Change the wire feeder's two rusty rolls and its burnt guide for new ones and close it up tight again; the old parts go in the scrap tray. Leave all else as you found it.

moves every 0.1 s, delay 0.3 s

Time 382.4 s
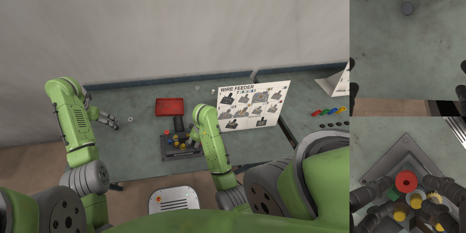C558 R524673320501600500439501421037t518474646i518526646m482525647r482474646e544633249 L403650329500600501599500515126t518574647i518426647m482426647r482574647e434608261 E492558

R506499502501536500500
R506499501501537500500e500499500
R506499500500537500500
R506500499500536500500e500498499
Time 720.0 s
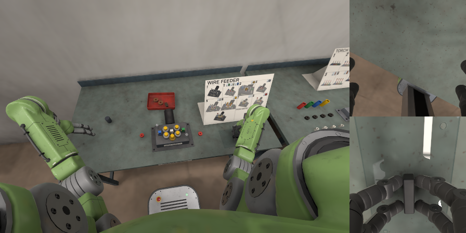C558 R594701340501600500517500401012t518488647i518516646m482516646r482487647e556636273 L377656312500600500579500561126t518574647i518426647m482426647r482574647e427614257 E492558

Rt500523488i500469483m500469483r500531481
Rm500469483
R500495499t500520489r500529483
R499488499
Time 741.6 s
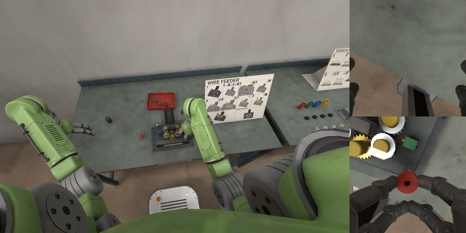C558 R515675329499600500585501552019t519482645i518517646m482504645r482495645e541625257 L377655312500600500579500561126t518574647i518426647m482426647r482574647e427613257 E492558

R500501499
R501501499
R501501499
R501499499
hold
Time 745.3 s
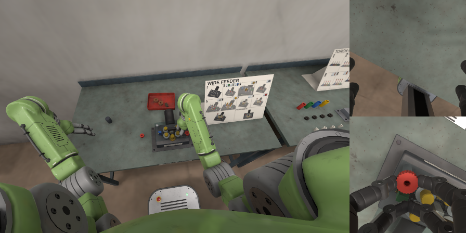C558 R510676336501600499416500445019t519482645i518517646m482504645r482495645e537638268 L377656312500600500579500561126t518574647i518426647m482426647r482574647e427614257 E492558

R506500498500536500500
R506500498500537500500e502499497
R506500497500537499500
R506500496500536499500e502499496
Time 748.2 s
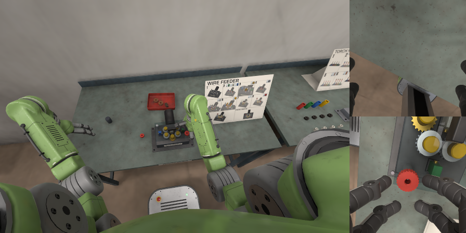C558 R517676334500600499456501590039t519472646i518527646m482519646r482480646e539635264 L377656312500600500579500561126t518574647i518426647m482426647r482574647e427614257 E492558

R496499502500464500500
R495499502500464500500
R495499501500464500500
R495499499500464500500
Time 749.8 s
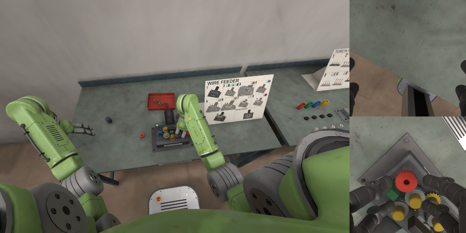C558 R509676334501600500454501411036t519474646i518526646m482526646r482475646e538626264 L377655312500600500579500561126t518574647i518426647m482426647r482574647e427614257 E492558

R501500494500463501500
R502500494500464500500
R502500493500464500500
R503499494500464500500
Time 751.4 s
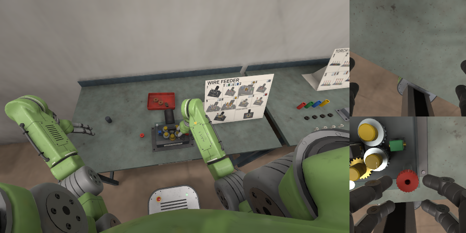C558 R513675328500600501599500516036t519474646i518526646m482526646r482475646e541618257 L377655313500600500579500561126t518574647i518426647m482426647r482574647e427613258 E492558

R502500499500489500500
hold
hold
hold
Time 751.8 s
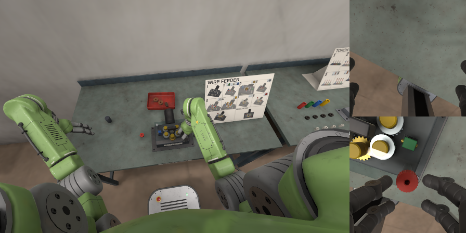C558 R515674329499600500586500552036t519474646i518526646m482526646r482475646e542617257 L377654312500600500579500561126t518574647i518426647m482426647r482574647e427613258 E492558

hold
hold
R501501499
R501502499
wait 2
R501502499 L501502499
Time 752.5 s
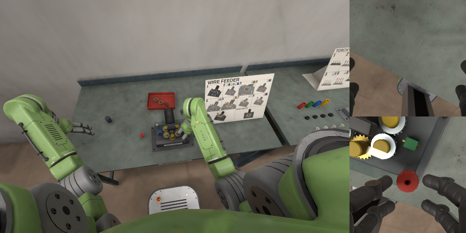C558 R515674329499600500585500552036t519474646i518526646m482526646r482475646e542617257 L377654312500600500579500561126t518574647i518426647m482426647r482574647e427613258 E492558

Rt500504500i500496500m500495500r500504500
hold
R501499499t500504500i500496500r500504500
Rt500504500i500496500m500495500r500504500
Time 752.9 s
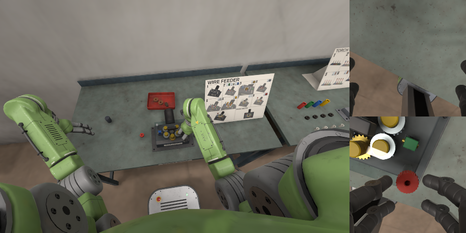C558 R515675329499600500585500552036t519474646i518526646m482526646r482475646e542618257 L377654312500600500579500561126t518574647i518426647m482426647r482574647e427613258 E492558

Rt500504500i500496500m500495500r500504500
Rt500504500i500496500m500495500r500504500
Rt500499500i500496500m500495500r500504500
Ri500501500m500495500r500504500
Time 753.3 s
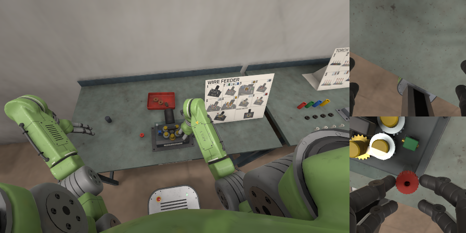C558 R515675329499600500585500552027t519479646i518522646m482520646r482479646e542618256 L377654312500600500579500561126t518574647i518426647m482426647r482574647e427613258 E492558

Ri500501500m500495500r500504500
R501500499m500495500r500504500
Rm500495500r500504500
Rm500495500r500504500
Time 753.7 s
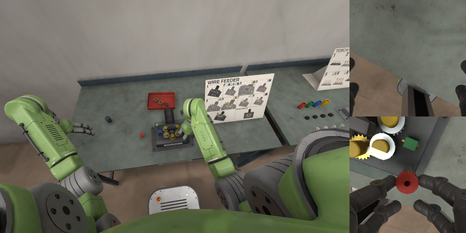C558 R515675329499600500585500552025t519479646i518520647m482514647r482484646e542618257 L377654313500600500579500561126t518574647i518426647m482426647r482574647e427613258 E492558

Rm500495500r500504500
Rm500496500r500504500
Rm500497500r500504500
Rr500505500
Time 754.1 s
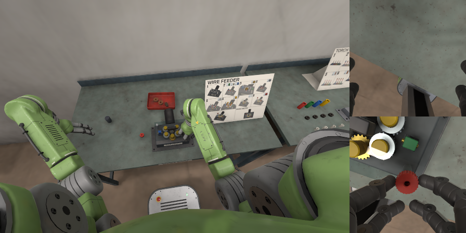C558 R515675329499600500585500552026t519479646i518521647m482508647r482488646e542618256 L377654312500600500579500561126t518574647i518426647m482426647r482574647e427613258 E492558

Ri500498499m500498499r500501499
Rt500516494i500477490m500477487r500521488
Rt500529486i500460477m500461471r500537473
Rt500535480i500453467m500455459r500545462
Ri500454468m500456460
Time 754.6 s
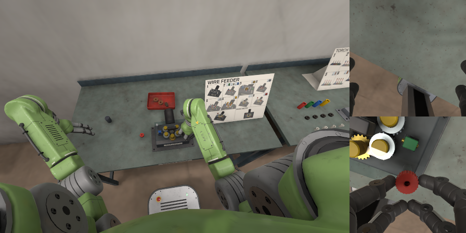C558 R515675329499600500585500552026t519479646i518521647m482506647r482492647e542618256 L377654312500600500579500561126t518574647i518426647m482426647r482574647e427613258 E492558

Ri500454468
hold
R501499498500505500500
R500499497500512500500
R498499497501522500500
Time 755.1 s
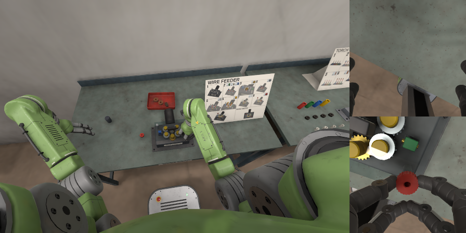C558 R515675329499600500585500552019t519482645i518517645m482503646r482494645e542618256 L377654312500600500579500561126t518574647i518426647m482426647r482574647e427613257 E492558

R496499496501531500500
R496498497500535500500
R495498498500536501500
R495498499500537501500
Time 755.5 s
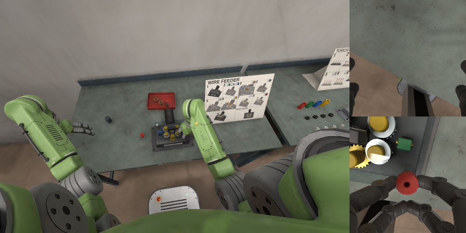C558 R514675328500600501595500531019t519482645i518517645m482503646r482494645e542619256 L377654312500600500579500561126t518574647i518426647m482426647r482574647e427613257 E492558

R494498500500538500500
R494498501500537500500
R495498502501536500500
R496498502501536500500
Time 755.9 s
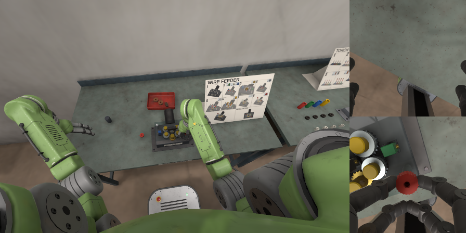C558 R512675328500600501597501477019t519482645i518517645m482503646r482494645e541621257 L377654312500600500579500561126t518574647i518426647m482426647r482574647e427613257 E492558

R496498503500537500500 L500499499
R496499504500537500500
R497498504500537500500
R498498505501536500500
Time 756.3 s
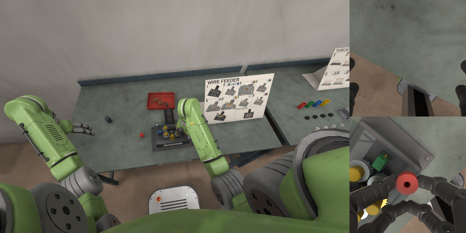C558 R509675330500600501571500429019t519482645i518517645m482503646r482494645e540624259 L377654312500600500579500561126t518574647i518426647m482426647r482574647e427613257 E492558

R499498505501536500500
R499498505500536500500
R500498506500536500500
R501498506500537500500
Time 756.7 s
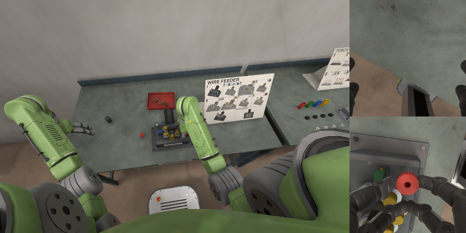C558 R508675332501600501523500403019t519483645i518517645m482503646r482494645e539627262 L377654312500600500579500561126t518574647i518426647m482426647r482574647e427613257 E492558

R501498505501537500500
R502498505501536500500
R502498505500536500500
R503498504500536500500
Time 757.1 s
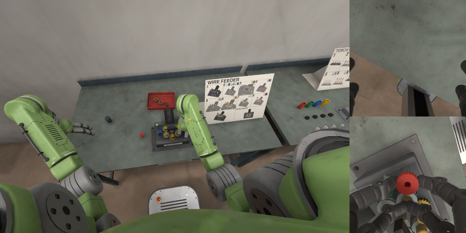C558 R509675334501600500468500405019t519483645i518517645m482503646r482494645e538629265 L377654313500600500579500561126t518574647i518426647m482426647r482574647e427613258 E492558

R504498504500536499500
R505498504500537499500
R506498503500537500500
R506497502501536500500
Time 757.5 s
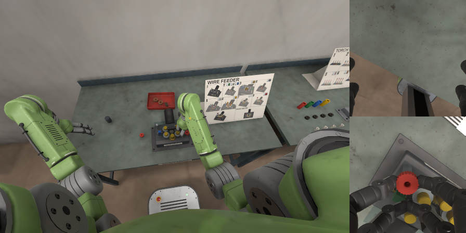C558 R510675336501600499424500435019t519483645i518517645m482503646r482494645e537632266 L377654313500600500579500561126t518574647i518426647m482426647r482574647e427613258 E492558

R506498501501536500500
R506498500500537500500
R506498500500537500500
R506498499500536500500
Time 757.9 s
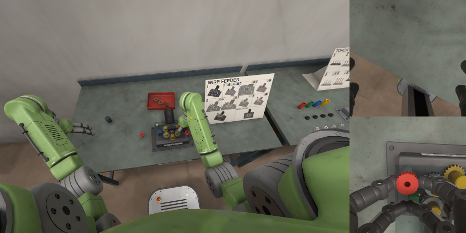C558 R512675336501600499401500485019t519482645i518517645m482503646r482494645e538634267 L377654313500600500579500561126t518574647i518426647m482426647r482574647e427613258 E492558

R506497498500536500500e501499499
R506497497500537500500
R506497497500537500500e501498497
R505497496500537500500
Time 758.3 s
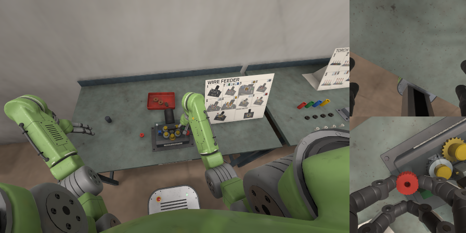C558 R514675336500600499408500539019t519482645i518517645m482503646r482494645e538636267 L377654312500600500579500561126t518574647i518426647m482426647r482574647e427613258 E492558

R505498495500536500500e501498497
R505498495500536500500
R505497494500537500500e502497496
R504497494500532500500
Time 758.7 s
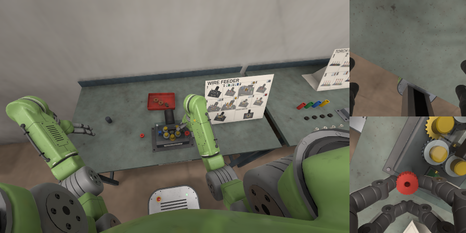C558 R516677334500600499442500582019t519482645i518517645m482503646r482494645e539637265 L377656312500600500579500561126t518574647i518426647m482426647r482574647e427614257 E492558

R503498495500524500500
R503498496500515501500
R503498498
R503498499500501500500
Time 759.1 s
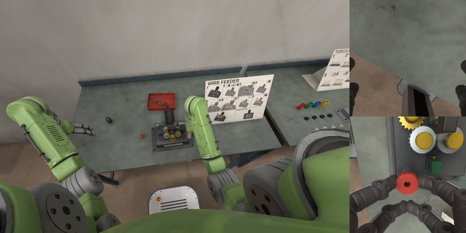C558 R517677332500600500488500599019t519483645i518517645m482503646r482494645e540638262 L377656312500600500579500561126t518574647i518426647m482426647r482574647e428614257 E492558

hold
hold
R503497499t499524488i501464480m500466475r500534477 L502496499
R503498499t500507497i500488496m500489494r500511495
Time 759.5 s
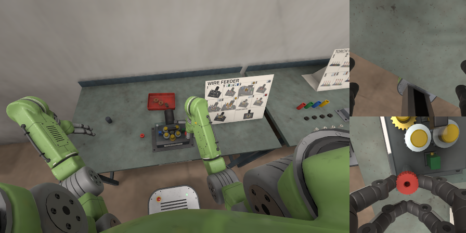C558 R517677332500600500498500600019t519483645i518517645m482503646r482494645e540638262 L377656312500600500579500561126t518574647i518426647m482426647r482574647e428614257 E492558

R503500499t500499500i500501500m500501500r500499500
R502501499500498501500t500499500
R502501499500492500500t500499500i500501500m500501500r500499500
R502501500500484500500t500499500i500501500m500501500r500499500
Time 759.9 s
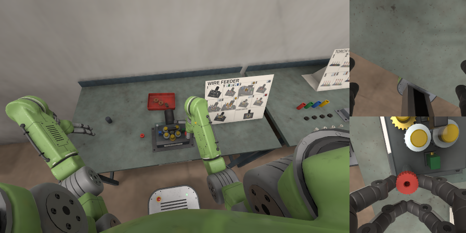C558 R517677332500600500498500600021t519481645i518518646m482504646r482493646e540638262 L377655312500600500579500561126t518574647i518426647m482426647r482574647e428614257 E492558

R501501502500474500500t500494500i500506500m500507500r500492500
R500501503499467500500t500491501i500509500m500515500r500484500
R498500503500464500500t500494501i500509500m500518500
R498499504500463500500i500503500
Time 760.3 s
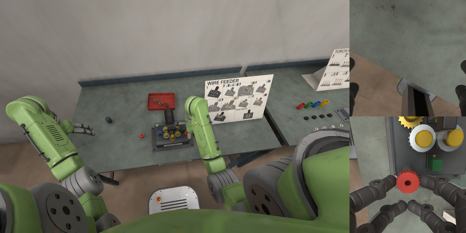C558 R517677333499600500481500598026t519479646i518521646m482506646r482491646e540638263 L377655312500600500579500561126t518574647i518426647m482426647r482574647e427614257 E492558

R497499504500463500500t500502500i500498500r500495500
R496499504500464500500
R496500503500464500500
R496499501500464501500m500501500
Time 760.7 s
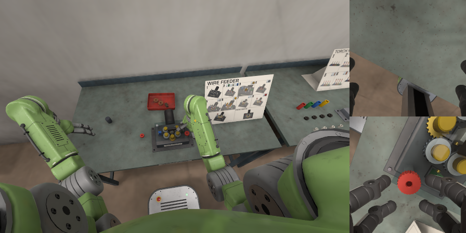C558 R516677335500600499433501574041t519472647i518529646m482524646r482476646e539636264 L377655312500600500579500561126t518574647i518426647m482426647r482574647e427614257 E492558

R496499501501464501500
R496500500501464500500
R495499499500463500500
R495499498500463500500
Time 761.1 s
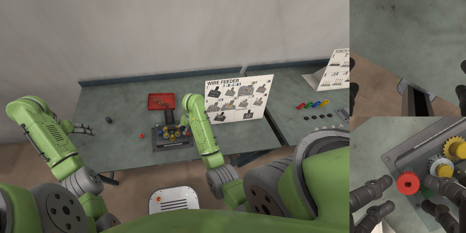C558 R514678336500600499404500528036t519474646i518526646m482526646r482474646e539634266 L377655312500600500579500561126t518574647i518426647m482426647r482574647e427614257 E492558

R495499498500464500500
R495499498500464500500
R496500497500464500500
R496500496500464500500
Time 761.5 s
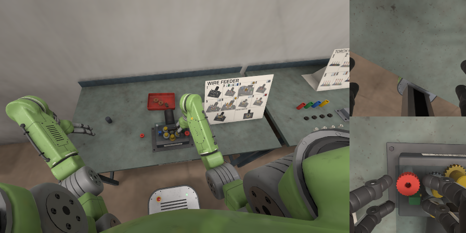C558 R512677336501600499404501473036t519474646i518526646m482526646r482474646e538632266 L377655312500600500579500561126t518574647i518426647m482426647r482574647e427614257 E492558

R497499495500464500500
R497498494500463501500e501492495
R498499494500463501500
R498499494500464500500
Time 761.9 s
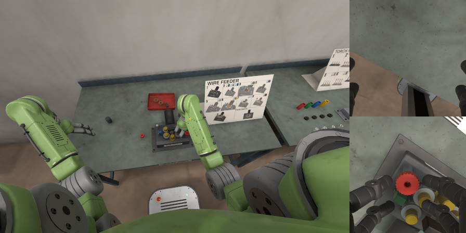C558 R510677335501600499431501427036t519474646i518526646m482526646r482474646e538630266 L377655312500600500579500561126t518574647i518426647m482426647r482574647e427614257 E492558

R499499493501464500500
R500500493500464500500
R501500494500464500500
R501499495500464500500
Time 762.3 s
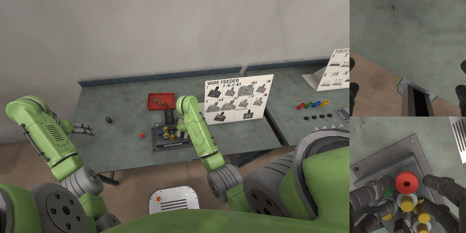C558 R508677333501600500480500402036t519474646i518526646m482526646r482474646e538627264 L377655312500600500579500561126t518574647i518426647m482426647r482574647e427614257 E492558

R503500494500463500500
R504500494500463500500
R504500494500464501500
R504500495500464500500
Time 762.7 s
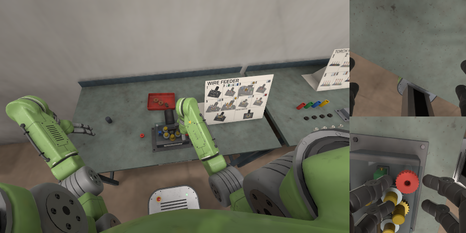C558 R508677331501600501534500406036t519474646i518526646m482526646r482474646e539625261 L377655312500600500579500561126t518574647i518426647m482426647r482574647e427614257 E492558

R505499495500464500500
R505499496500463500500
R506500497500464500500
R506500498500464500500
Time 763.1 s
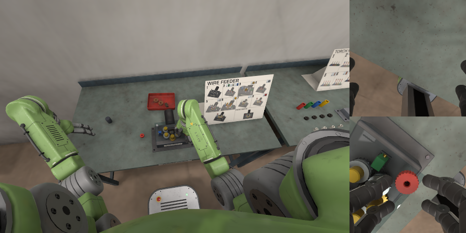C558 R510677329501600501578500438036t519474646i518526646m482526646r482474646e540623259 L377655313500600500579500561126t518574647i518426647m482426647r482574647e427614257 E492558

R506499498500464500500
R506499498500463500500
R506500499500463500500
R506500500500465501500
